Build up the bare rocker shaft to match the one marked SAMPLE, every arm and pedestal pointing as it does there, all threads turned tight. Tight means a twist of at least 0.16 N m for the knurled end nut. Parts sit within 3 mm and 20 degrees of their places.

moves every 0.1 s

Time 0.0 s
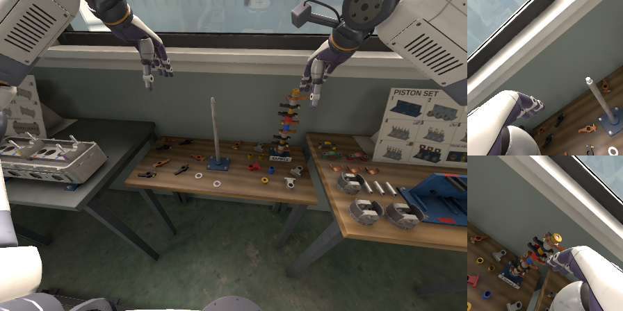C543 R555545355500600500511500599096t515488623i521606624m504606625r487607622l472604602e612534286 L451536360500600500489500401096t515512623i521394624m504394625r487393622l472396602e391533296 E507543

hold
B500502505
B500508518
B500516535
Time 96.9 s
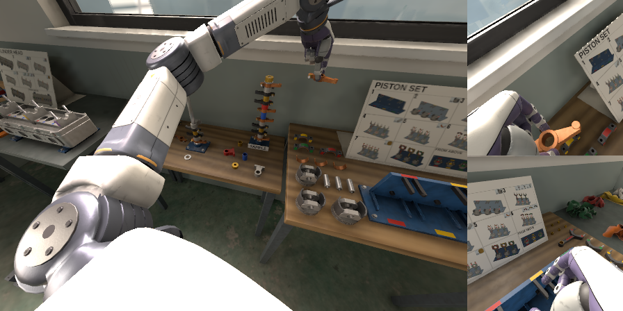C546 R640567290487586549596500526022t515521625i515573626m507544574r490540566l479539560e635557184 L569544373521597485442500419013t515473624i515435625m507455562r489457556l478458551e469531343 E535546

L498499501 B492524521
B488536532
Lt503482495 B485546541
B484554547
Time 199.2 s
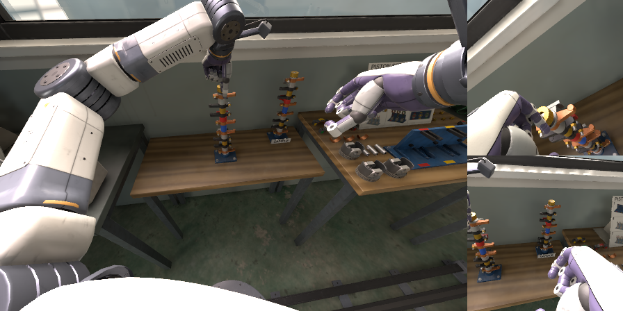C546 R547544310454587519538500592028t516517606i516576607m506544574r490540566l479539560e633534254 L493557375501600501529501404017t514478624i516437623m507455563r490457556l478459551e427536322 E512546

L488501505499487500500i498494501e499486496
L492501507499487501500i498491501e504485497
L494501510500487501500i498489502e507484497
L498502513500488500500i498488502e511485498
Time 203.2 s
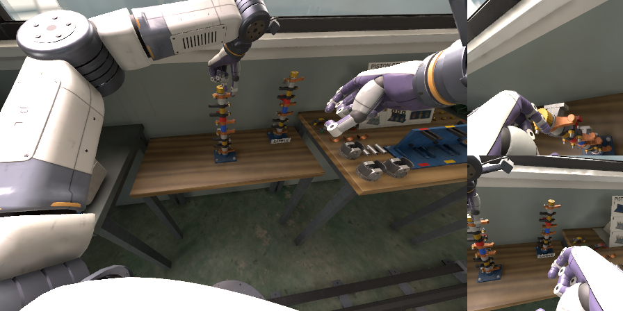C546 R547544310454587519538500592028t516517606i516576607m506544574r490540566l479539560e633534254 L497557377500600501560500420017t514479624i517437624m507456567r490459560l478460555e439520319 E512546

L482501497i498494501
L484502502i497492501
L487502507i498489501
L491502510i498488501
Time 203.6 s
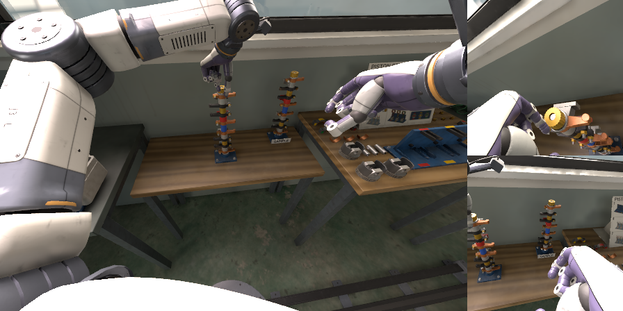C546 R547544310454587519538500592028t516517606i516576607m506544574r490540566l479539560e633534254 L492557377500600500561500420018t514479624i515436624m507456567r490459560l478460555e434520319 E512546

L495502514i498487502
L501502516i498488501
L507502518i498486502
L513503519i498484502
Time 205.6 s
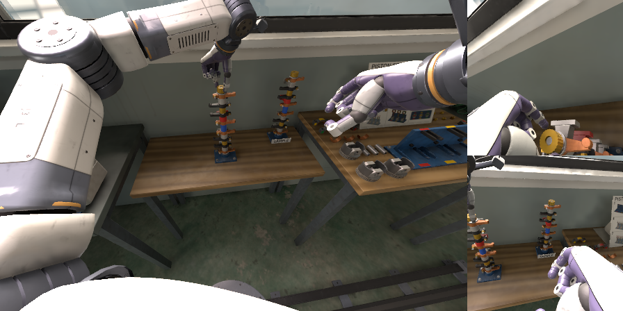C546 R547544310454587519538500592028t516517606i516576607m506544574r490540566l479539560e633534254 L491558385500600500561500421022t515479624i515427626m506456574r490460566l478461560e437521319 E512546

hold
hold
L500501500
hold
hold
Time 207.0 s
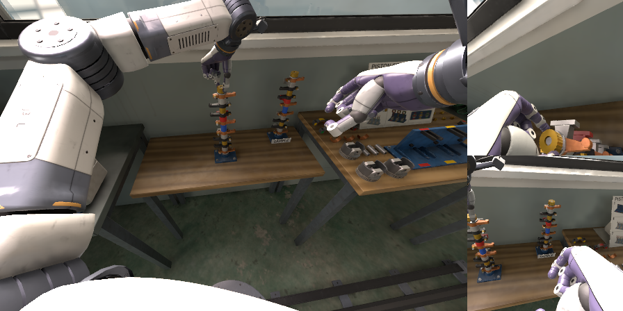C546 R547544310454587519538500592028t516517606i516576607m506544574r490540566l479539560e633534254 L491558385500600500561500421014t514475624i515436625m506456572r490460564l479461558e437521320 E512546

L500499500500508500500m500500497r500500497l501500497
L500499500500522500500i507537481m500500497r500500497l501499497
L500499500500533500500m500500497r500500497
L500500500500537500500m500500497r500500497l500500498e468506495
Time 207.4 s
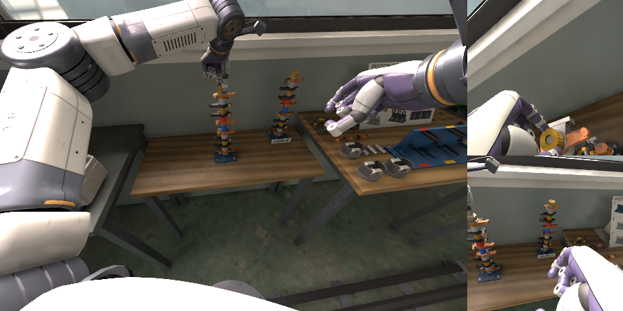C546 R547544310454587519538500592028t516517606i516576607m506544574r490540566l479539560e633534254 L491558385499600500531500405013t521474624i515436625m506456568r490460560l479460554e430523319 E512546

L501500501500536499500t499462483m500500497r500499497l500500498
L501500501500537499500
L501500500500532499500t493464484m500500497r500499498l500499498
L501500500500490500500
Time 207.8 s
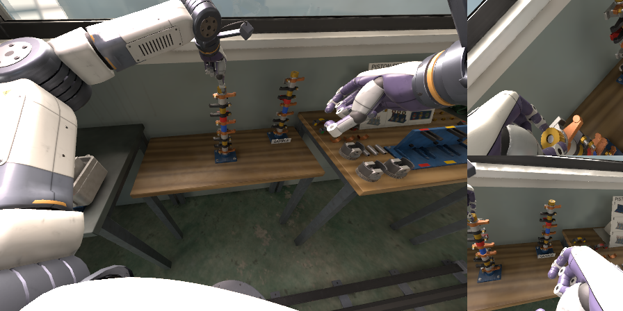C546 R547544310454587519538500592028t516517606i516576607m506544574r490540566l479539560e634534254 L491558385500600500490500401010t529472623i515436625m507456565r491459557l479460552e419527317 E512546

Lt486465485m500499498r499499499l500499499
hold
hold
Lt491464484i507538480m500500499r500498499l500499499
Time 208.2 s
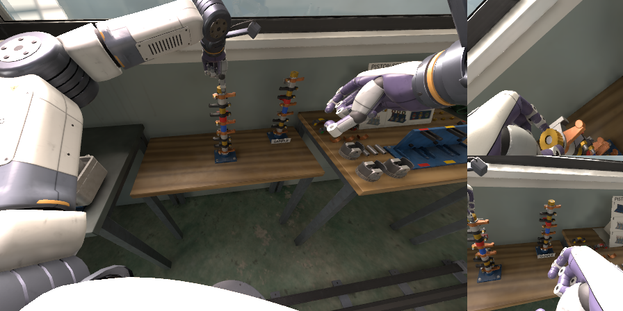C546 R547544310454587519538500592028t516517606i516576607m506544574r490540566l479539560e633534254 L491558385500600500509500400012t523473624i515436625m507455563r490459557l478459551e423526318 E512546

Lt494477492i504525490r500499499l500499500
Lt499496499i501504499m500500501r500501500l500501500
Lt500502500i500498500m500500501l500501501
L500500500t499503500i500496500
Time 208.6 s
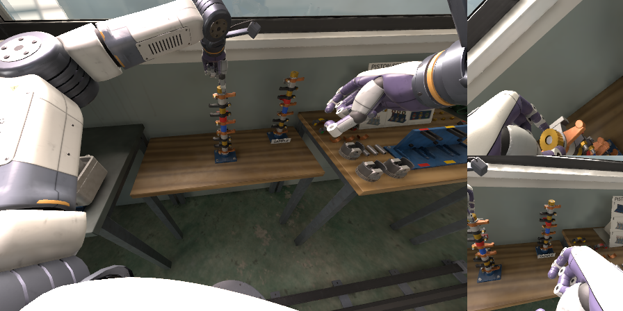C546 R547544310454587519538500592028t516517606i516576607m506544574r490540566l479539560e633534254 L491558385500600500509500400016t524475624i515433625m507455564r490459557l478459551e423526318 E512546

Lt497507500i500493500m500500502r500500502l501500501
Lt494509500i500490500m500501505r500500504l500500503
Lt494506500i500494500m500501507r500501503l501501503
Lt495502500m500501507r500501506l501502503
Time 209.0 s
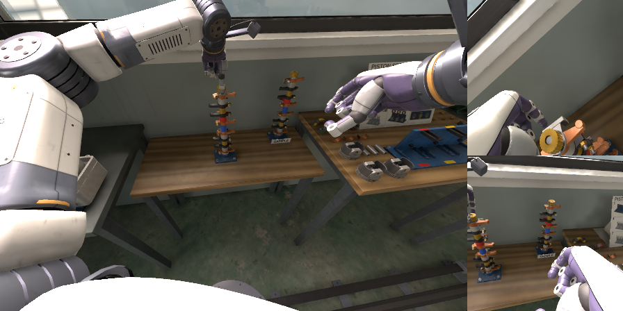C546 R547544310454587519538500592028t516517606i516576607m506544574r490540566l479539560e633534254 L491558385500600500508500400027t518483624i515424625m507456570r490460560l478460555e423526318 E512546

L499497500t497499500m500500505l501502503
L500489500r500500504e502493498
L498483497500499500500l500500502e501489496
L494482490m500500501r500500502
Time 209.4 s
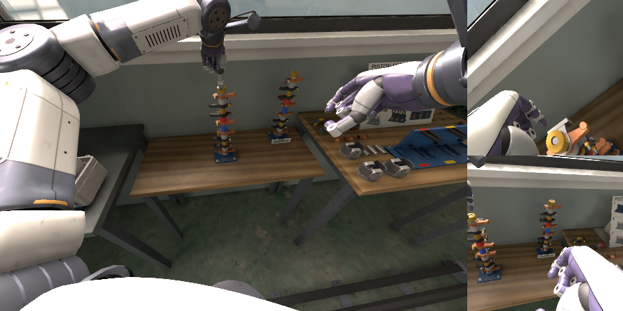C546 R547544310454587519538500592028t516517606i516576607m506544574r490540566l479539560e633534254 L490553384499600500509500400026t516482624i515424625m507456573r490460565l479462558e423523317 E512546

L489487482500498500500l500500501
L483491473500497500500l500500501
L478494465500497500500
L476496461500497500500l500499501e468497483
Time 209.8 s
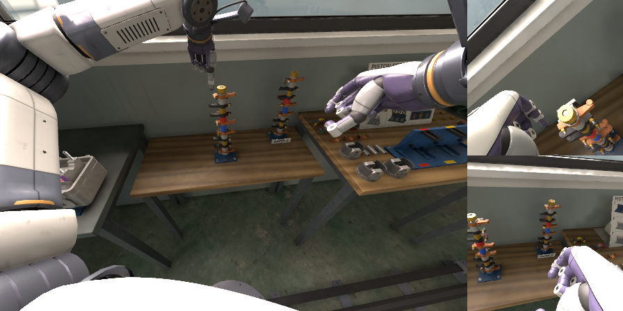C546 R547544310454587519538500592028t516517606i516576607m506544574r490540566l479539560e633534254 L483550372500600500513500401026t516482624i515424625m507456574r490460566l478462559e415522313 E512546

L475497459499496500500
L474497458499496500500
L476497462499496500500
L480498468499497501500
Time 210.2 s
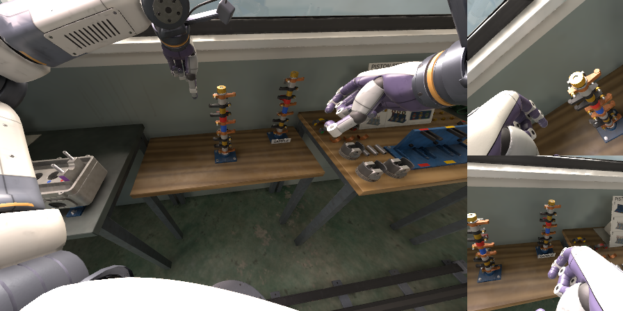C546 R547544310454587519538500592028t516517606i516576607m506544574r490540566l479539560e633534254 L473548356500600500519500402026t516482624i515424625m507456574r490460566l478461559e402522305 E512546

L486498478499498501500
L494499489
L499500497
hold
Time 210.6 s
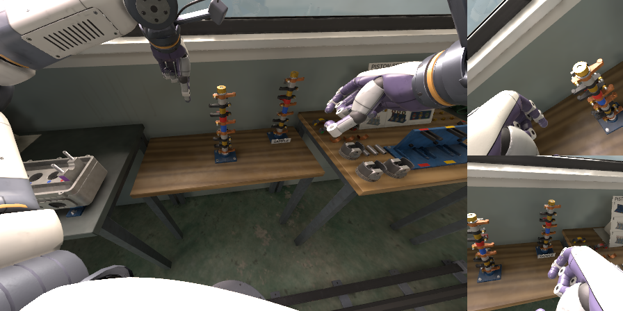C546 R547544310454587519538500592028t516517606i516576607m506544574r490540566l479539560e633534254 L470548351499600500520500402026t516482624i515424625m507456574r490460566l478461559e398522303 E512546

hold
hold
hold
L500499499
hold
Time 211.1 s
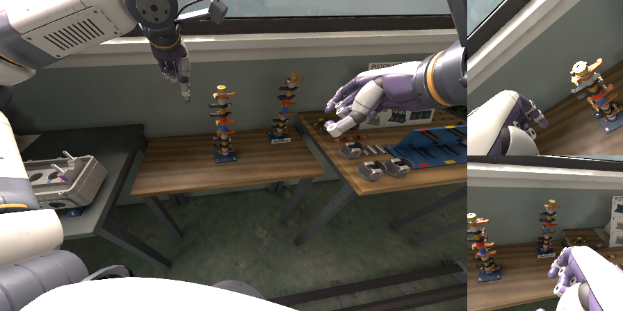C546 R547544310454587519538500592028t516517606i516576607m506544574r490540566l479539560e633534254 L470548351499600500520500402026t516482624i515424625m507456574r490460566l478461559e399522303 E512546

hold
L499500500
hold
hold
hold
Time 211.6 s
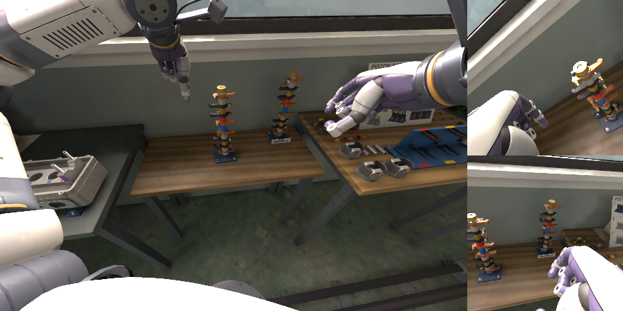C546 R547544310454587519538500592028t516517606i516576607m506544574r490540566l479539560e633534254 L470548351499600500520500402026t516482624i515424625m507456574r490460566l478461559e398522303 E512546

hold
hold
hold
hold
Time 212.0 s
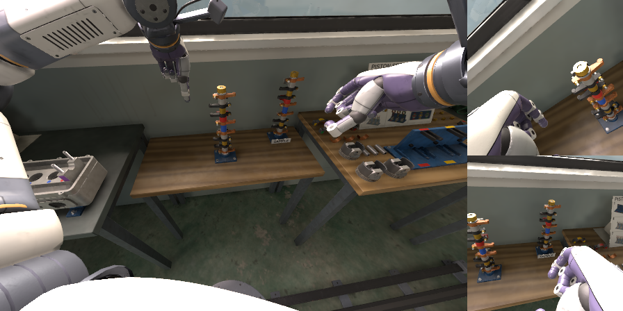C546 R547544310454587519538500592028t516517606i516576607m506544574r490540566l479539560e633534254 L470548351499600500520500402026t516482624i515424625m507456574r490460566l478461559e398522303 E512546

hold
hold
hold
hold
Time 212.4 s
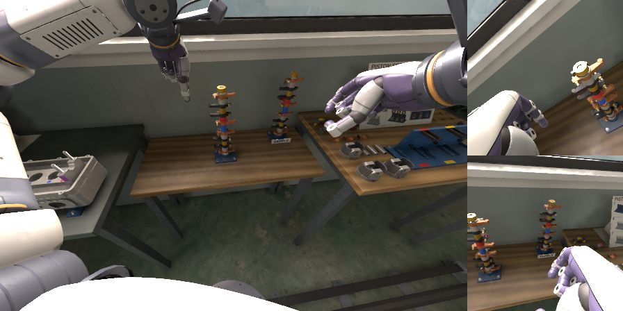C546 R547544310454587519538500592028t516517606i516576607m506544574r490540566l479539560e633534254 L470548351499600500520500402026t516482624i515424625m507456574r490460566l478461559e398522303 E512546

done
